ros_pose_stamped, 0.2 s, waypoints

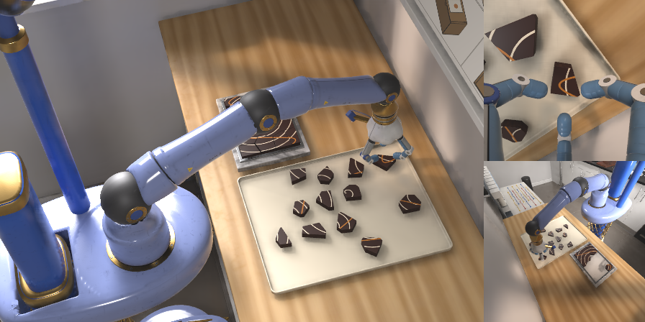R 715 114 888, 8 1 -100, 96 25 8, 43, tips 0 -29 133, 25 14 133, -25 15 133. Base. Camera 118 -1040 2428, 12 63 -77, 96 -28 -8
pose: {position: {x: 0.7154, y: 0.1144, z: 0.8875}, orientation: {x: 0.610, y: 0.791, z: 0.031, w: 0.030}}
gripper: {position: 0.0426}
thumb: {thumb_x: 0.0000, thumb_y: -0.0295, thumb_z: 0.1328}
index: {index_x: 0.0251, index_y: 0.0145, index_z: 0.1328}
middle: {middle_x: -0.0254, middle_y: 0.0147, middle_z: 0.1327}
base: {forward: 0.0000, left: 0.0000, turn_left: 0.000}

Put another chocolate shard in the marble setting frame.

pose: {position: {x: 0.7155, y: 0.1145, z: 0.8802}, orientation: {x: 0.609, y: 0.792, z: 0.031, w: 0.030}}
gripper: {position: 0.0427}
thumb: {thumb_x: 0.0000, thumb_y: -0.0294, thumb_z: 0.1328}
index: {index_x: 0.0247, index_y: 0.0149, index_z: 0.1328}
middle: {middle_x: -0.0255, middle_y: 0.0148, middle_z: 0.1327}
base: {forward: 0.0002, left: -0.0001, turn_left: 0.000}
